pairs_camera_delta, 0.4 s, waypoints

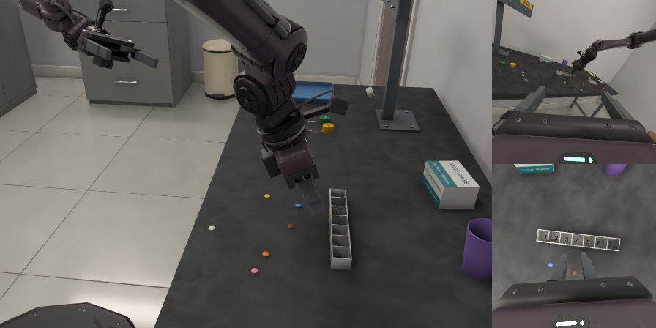R 107 58 743, 39 79 47, 7 49 -87, 26. L -246 -225 1008, 71 40 -58, -64 1 -77, 110. Camera 464, -1 -87 -49

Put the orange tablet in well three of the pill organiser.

R: position x=-72 y=+39 z=-53 rotation rx=+0.1 ry=+7.1 rz=+5.3 | L: position x=+0 y=+0 z=+0
